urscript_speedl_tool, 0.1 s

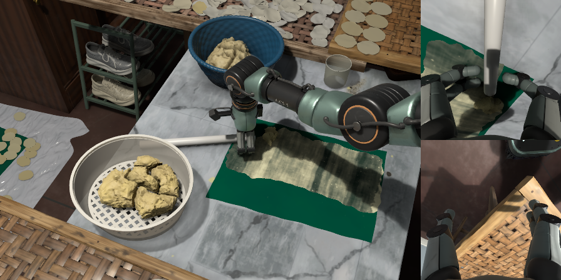R 882 834 886, 0 100 0, -93 0 -36, 126, tips 0 -75 146, 12 74 147, -12 74 147. L 41 927 759, -1 100 7, -5 -7 100, 34, tips 0 27 129, 12 -24 129, -12 -24 129. Camera 928, -4 77 64, 100 5 0

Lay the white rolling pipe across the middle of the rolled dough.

speedl(in_tool([0.000, 0.000, 0.000, 0.00, 0.00, 0.00]), a=5) # right
rq_move(0) # right
set_thumb([0.000, 0.000, 0.000]) # right
set_index([0.000, 0.000, 0.000]) # right
set_middle([0.000, 0.000, 0.000]) # right
speedl(in_tool([0.000, 0.000, 0.000, 0.00, 0.00, 0.00]), a=5) # left
rq_move(182) # left
set_thumb([0.000, -0.033, 0.003]) # left
set_index([0.000, 0.018, 0.004]) # left
set_middle([0.000, 0.018, 0.003]) # left
